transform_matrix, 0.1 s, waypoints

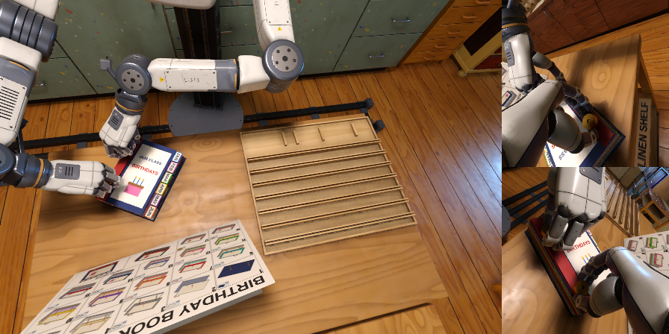R 657 -83 67, 0 0 -100, -31 95 0, 19, tips 15 29 124, 24 64 126, 6 63 125, -10 41 66, -22 39 59. L 541 -57 67, 1 1 -100, -83 56 0, 30, tips 15 -24 124, 24 -69 125, 7 -69 125, -10 -40 66, -21 -39 59. Base. Camera 815 269 656, -40 3 -92, -11 99 8
right matrix: -0.952 -0.306 -0.001 0.657 -0.306 0.952 0.000 -0.083 0.001 0.001 -1.000 0.067; gripper: 0.019; thumb: 0.015 0.029 0.124; index: 0.024 0.064 0.126; middle: 0.006 0.063 0.125; ring: -0.010 0.041 0.066; little: -0.022 0.039 0.059
left matrix: -0.561 -0.828 0.007 0.541 -0.828 0.561 0.005 -0.057 -0.009 -0.003 -1.000 0.067; gripper: 0.030; thumb: 0.015 -0.024 0.124; index: 0.024 -0.069 0.125; middle: 0.007 -0.069 0.125; ring: -0.010 -0.040 0.066; little: -0.021 -0.039 0.059
base: 0.000 0.000 0.000

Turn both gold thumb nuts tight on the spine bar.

right matrix: -0.985 0.173 -0.004 0.657 0.173 0.985 -0.003 -0.084 0.004 -0.003 -1.000 0.067; gripper: 0.003; thumb: 0.016 0.043 0.120; index: 0.023 0.056 0.124; middle: 0.006 0.057 0.123; ring: -0.010 0.041 0.060; little: -0.020 0.040 0.055
left gripper: 0.031; ring: -0.010 -0.040 0.065; little: -0.022 -0.039 0.059
